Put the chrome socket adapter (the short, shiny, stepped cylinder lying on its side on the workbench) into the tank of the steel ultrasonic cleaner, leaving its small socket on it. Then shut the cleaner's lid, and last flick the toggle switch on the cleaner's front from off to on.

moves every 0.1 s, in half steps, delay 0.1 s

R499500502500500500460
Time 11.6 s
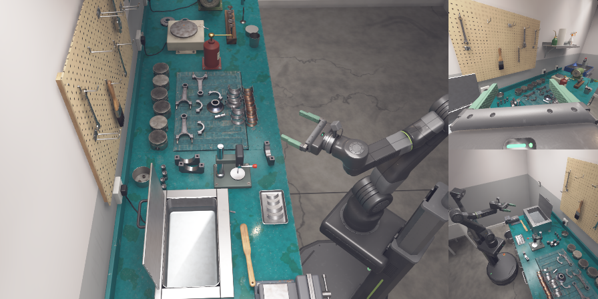C551 R560765487420507559558487580110e690749487

R488494497500498500460
R469486492502496501460
R445476486503492503500
R422470484503490503500
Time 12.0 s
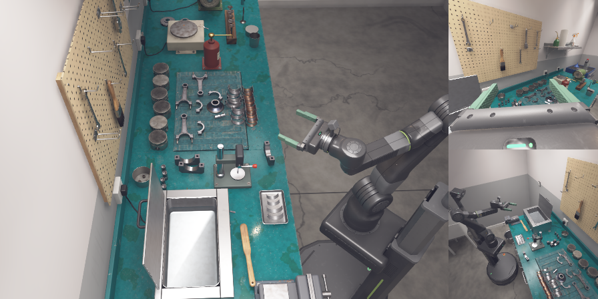C551 R556763486418506558557487581104e688748485

R409466485504488501460
R399466487506486502466
R395470492506484500500
R394476500506484500500
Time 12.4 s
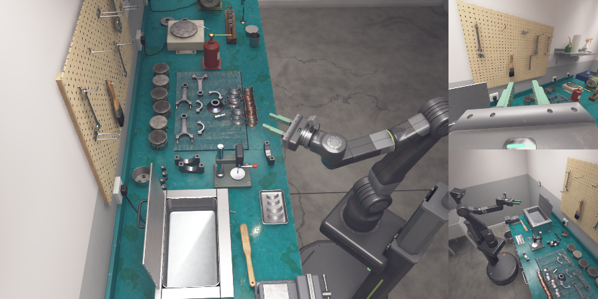C551 R535756483413503550549485586038e675743476

R394480507507484499500
R395488514505484498500
R396494523506484496500
R397500530507486494500
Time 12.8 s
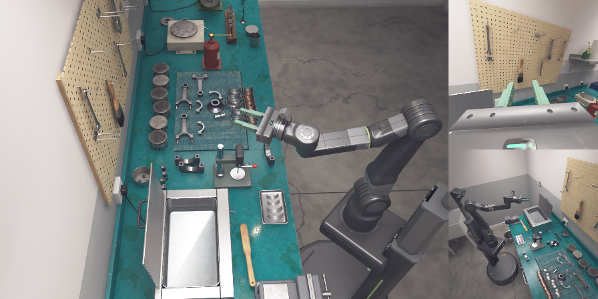C551 R511752485408503540538480590038e657741471

R401508538507486494500
R407516544505486493500
R414524554504486491500
R420528560504486489500
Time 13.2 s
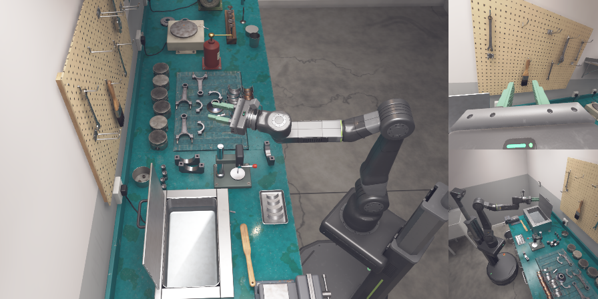C551 R489755494405507530528474593038e637741471

R426534565504488489500
R434538568504488489500
R442542574503490486500
R451546577503490488500
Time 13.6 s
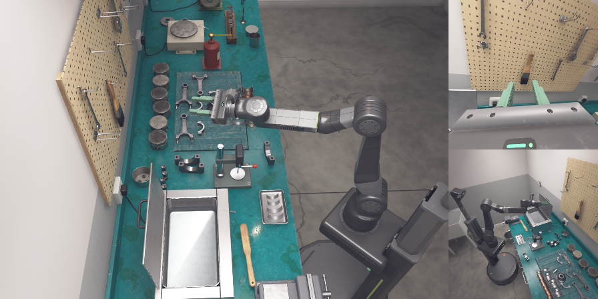C551 R473764509404515521516469594038e620745478

R459550580502490486500
R465554581502492486500
R475556585500494485500
R482558583500494485500
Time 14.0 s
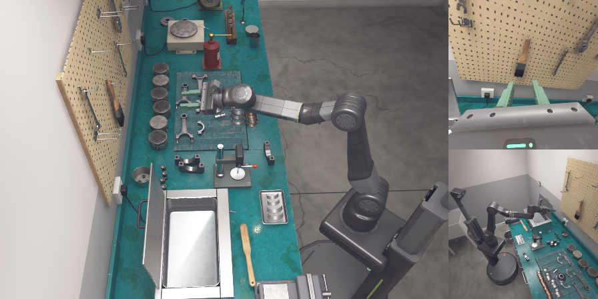C551 R464776527405526515506467594038e607751488

R490560584500494485500
R496562585497494486500
R502564585497494486500
R508564583498494484500
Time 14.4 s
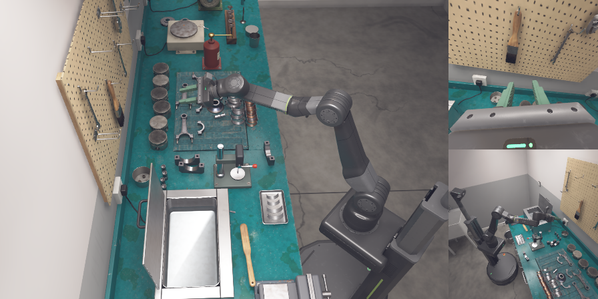C551 R461790546408537510498468595038e598758500

R514564583498496484500
R518566583495496485500
R524566581495496485500
R529566578496498483500
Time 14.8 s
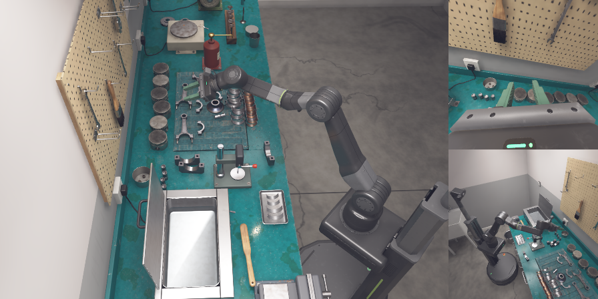C551 R464805564413548506490472595038e593767513

R534564576495498485500
R538566576495498485500
R543566576493498484500
R544566572493498484500
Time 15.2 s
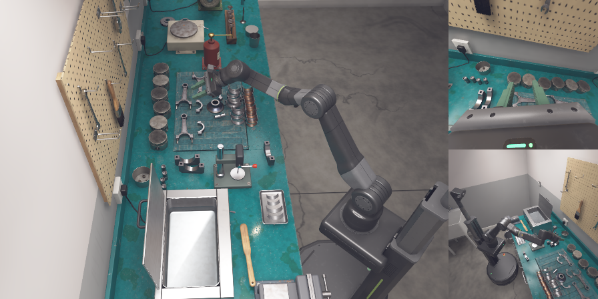C551 R471820582419559502486477596038e592775525

R548566569493498484500
R551566566493500484500
R554568563493500484500
R556570559493500486500
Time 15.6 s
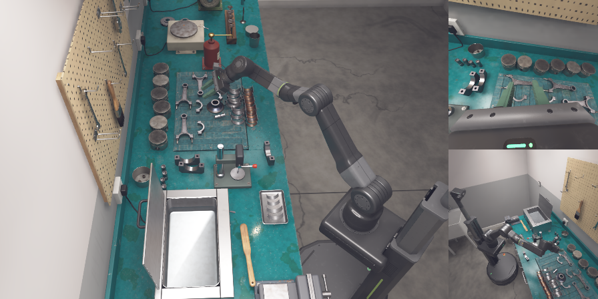C551 R482835597427568498482484597038e592785536

R559572556493500486500
R558572554491500485500
R558574549491500485500
R555580546492500488500
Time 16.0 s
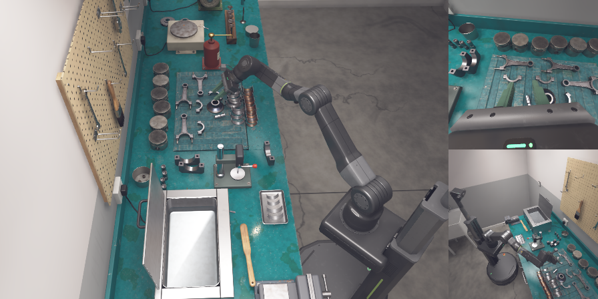C551 R494852610434575493481493598038e595795547

R548580537494500489500
R537578526495502491500
R521564513496502494500
R509546506
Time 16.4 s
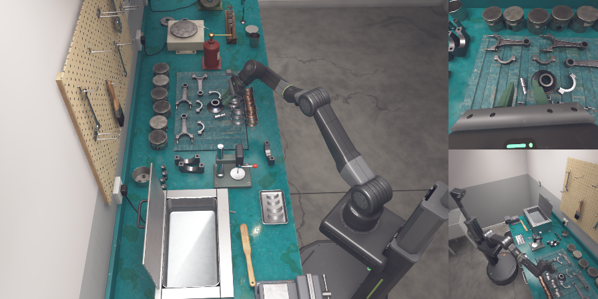C551 R504870618440579489481499598038e597806555

R502524501
hold
R500498496
hold
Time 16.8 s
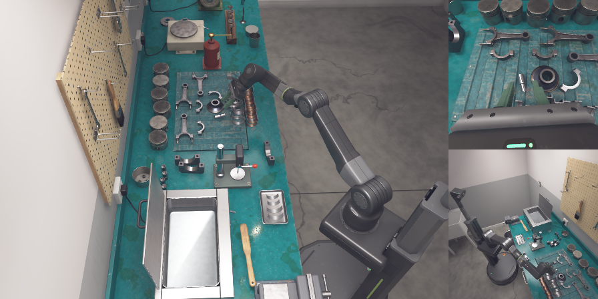C551 R504875618441580489481500598038e597809556

hold
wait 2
R501496496
hold
R501496496
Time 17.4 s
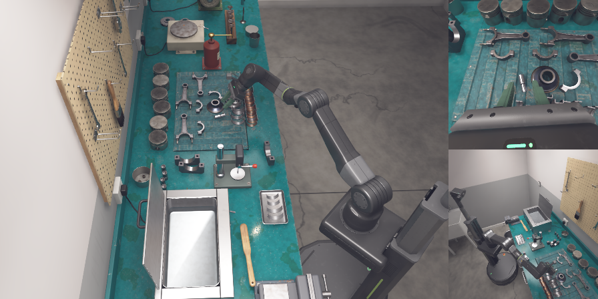C551 R504874618441580489481500598038e597809556

hold
hold
R491518494500500500497
R484538491
R477554488
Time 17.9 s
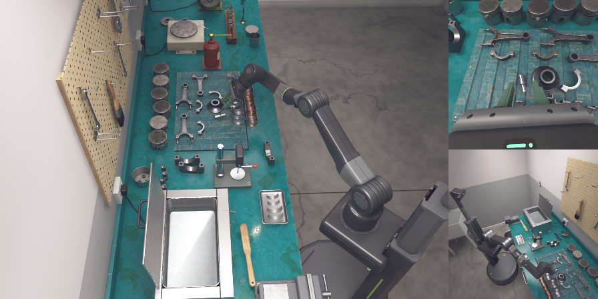C551 R503876618441580489481500598038e596810556

R477556488
R478548491
R483538493500502500500
R487532495
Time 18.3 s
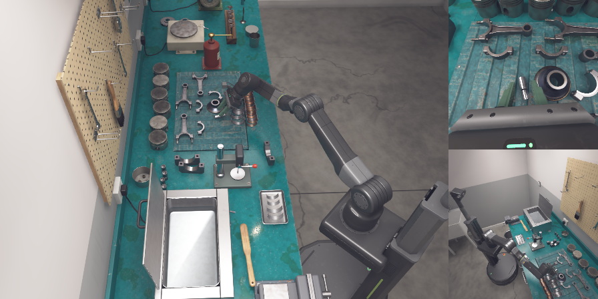C551 R498888616441580489481500598035e593818557

R489526496
R493514495
hold
hold
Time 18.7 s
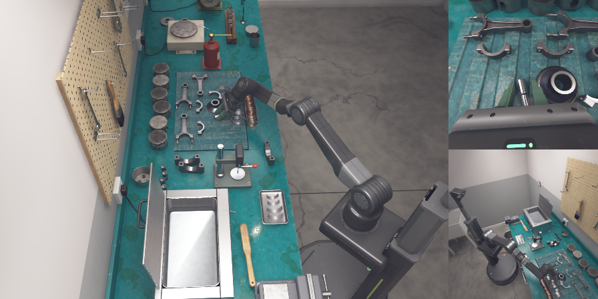C551 R496893616440580489482500598035e591822557

R500504496498500499480
hold
hold
hold
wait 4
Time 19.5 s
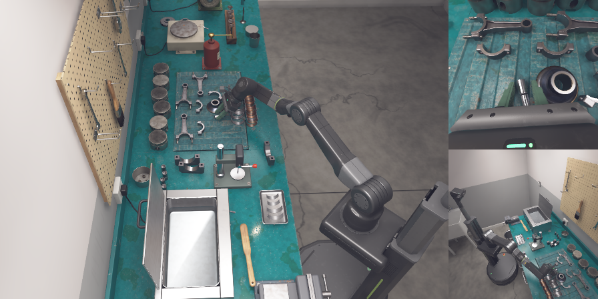C551 R496893616440580490483500598035e591822557

hold
R501500496
hold
R501500496501498498493
R501500496501498498504
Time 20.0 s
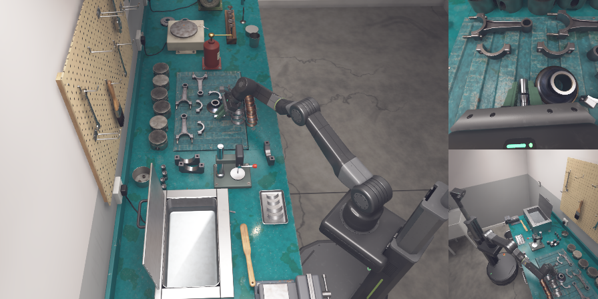C551 R496893616441580489482500598020e591822557

R501500496500500500500
hold
hold
hold
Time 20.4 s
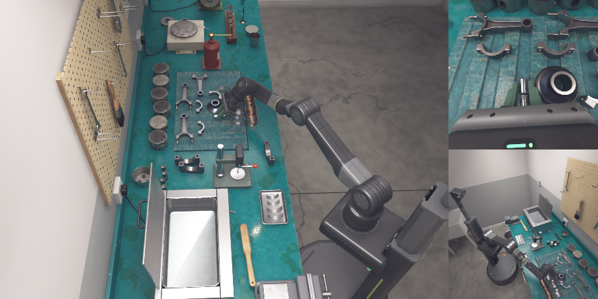C551 R496893616441580489482500598020e591822557

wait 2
R503480499502500501500
R503456499504500501500
R500424496505500504500
R493410491506500507500
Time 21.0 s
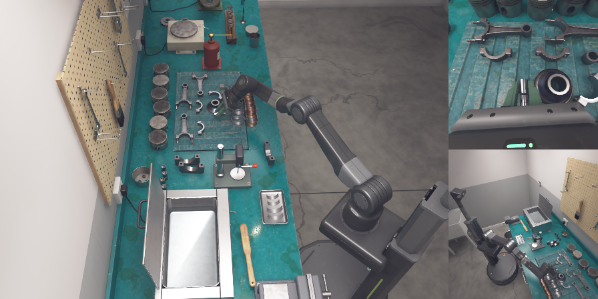C551 R496887616440579490482498598020e591819556

R474404479508498512500
R456410465508498516500
R441420455508498518500
R433428447507498520500
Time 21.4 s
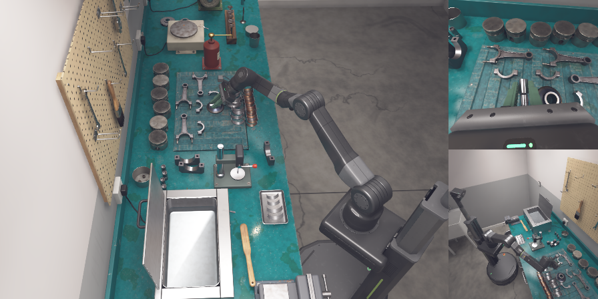C551 R489867611433574494482491598020e591806551

R430432444505498519500
R433432443504498521500
R436432440506498522500
R439430439505500519500
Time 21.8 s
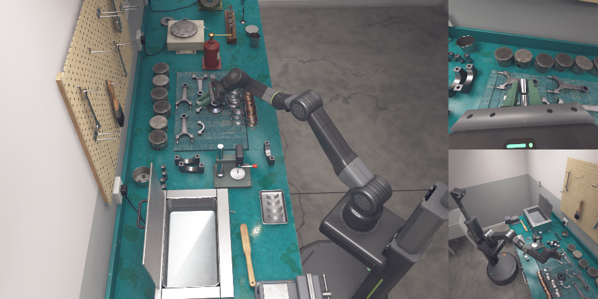C551 R473853599422563496482484597020e587799543

R440430435505500519500
R443430434504502521500
R448428432503502520500
R452428431501502520500
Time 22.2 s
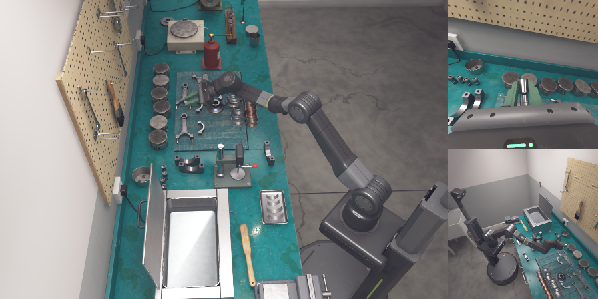C551 R459838585414550499486478597020e582792533

R455430430501504520500
R458430427501506518500
R464430423501506518500
R467428422500508517500
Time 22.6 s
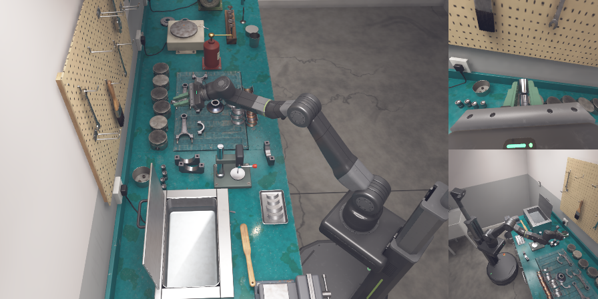C551 R449822569407538502492476597020e580784522

R469432421498508516500
R473434418498510516500
R476440415497512514500
R482442411496512511500
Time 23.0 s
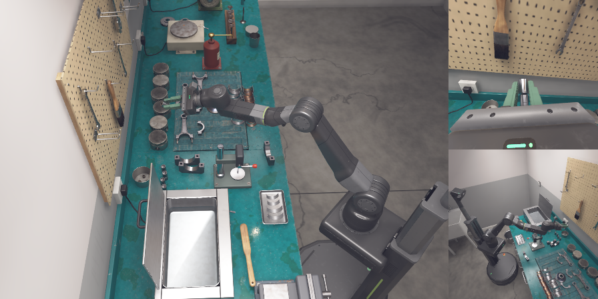C551 R442808551404526508502477597020e579777509

R485450408494514510500
R491458406491514507500
R495470401488516502500
R499476407488516502500
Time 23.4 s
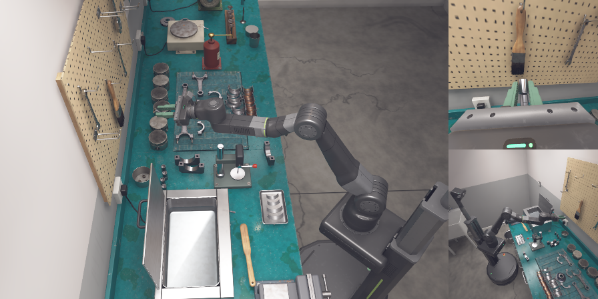C551 R438798531404521517513483598020e579770495

R502480436493510501500e503488449
R506494468496504499500e500492457
R506510479497502497500e497496471
R505508478497502497500
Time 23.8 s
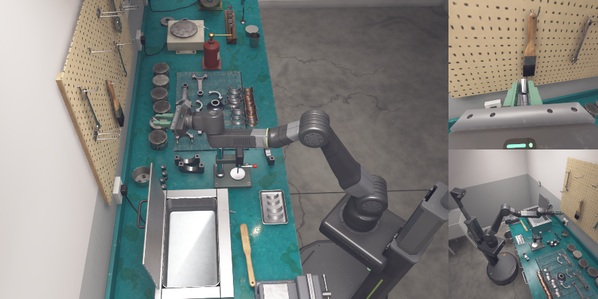C551 R438796518405523522519488597020e580766483

R506502481497504497500
R506498479
R506498479498502499500
R506500481496502499500
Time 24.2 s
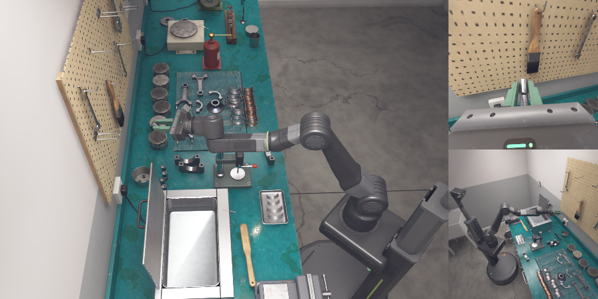C551 R438797513406526523521489597020e581766480

R506500481496502499500
R506500474497502497500
R511510446494506493500
R517522416490508487500
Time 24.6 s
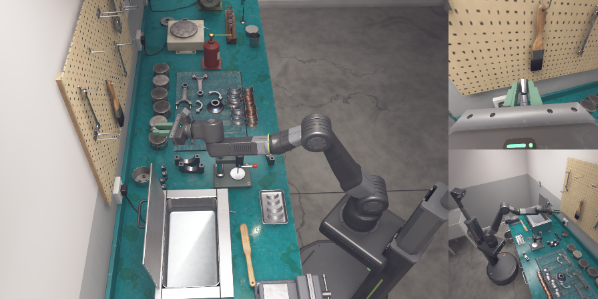C551 R439798508407529524523492597020e581765478

R521530399488506482500
R524536398487504480500
R527540401487502478500
R531540402489500478500
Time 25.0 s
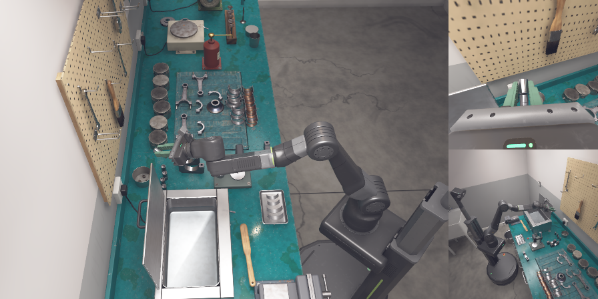C551 R443806486413543525527497596020e583763467

R534540404489498478500
R536542405490498477500
R541542404493496475500
R543540405493494475500
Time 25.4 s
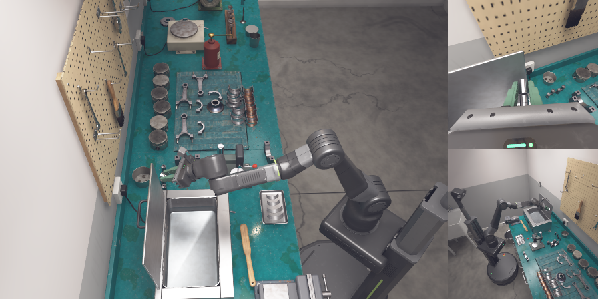C551 R450815464422559520525500597020e585763459

R546540408493494475500
R549542410493492475500
R551546411493492475500
R551548415494492476500
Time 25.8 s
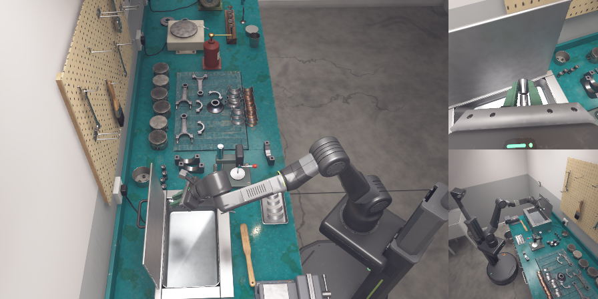C551 R459825444433573513520501598020e587762451

R549552427496490477500
R544552440498492478500
R530544463499496482500
R516532483500498489500
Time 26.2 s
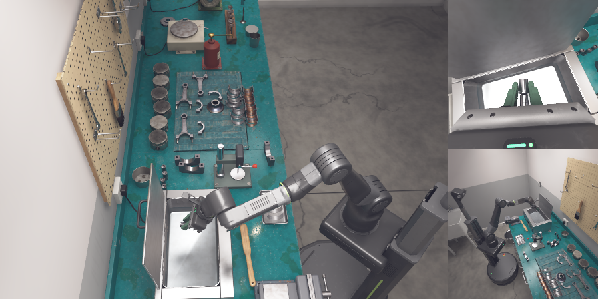C551 R469837428446584508515500599020e587764445

R508516497500498496500
hold
hold
hold
R502498501
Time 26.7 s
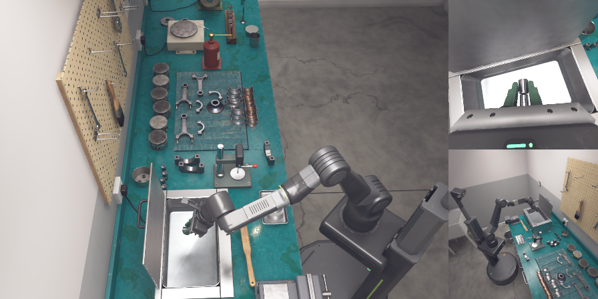C551 R470841427449586507514500599020e586765443

hold
R503498503
R505498504
hold
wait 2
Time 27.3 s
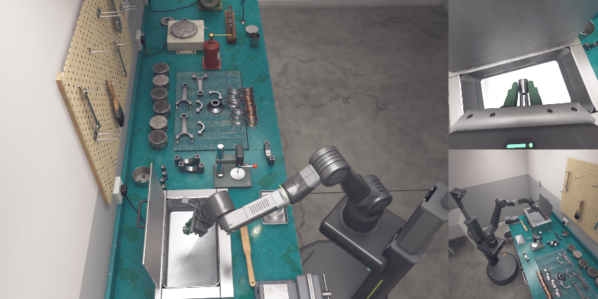C551 R470841427449586507514500599020e587765444

R497516501
R491538501
R486560503
R483574504
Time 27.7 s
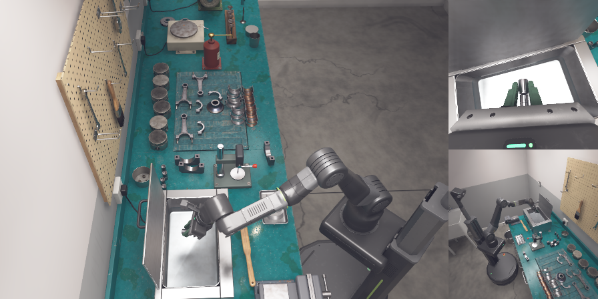C551 R469847427449586507514500599020e585767443

R485586505
R488590504
R490582503
R495568502
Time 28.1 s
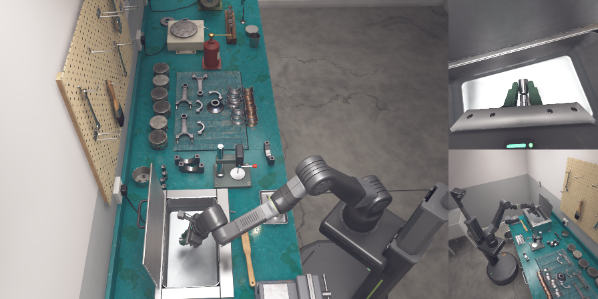C551 R465866428449586507514500599020e577774441

R497548501
R500534500499500502509
R502526501
R502522501
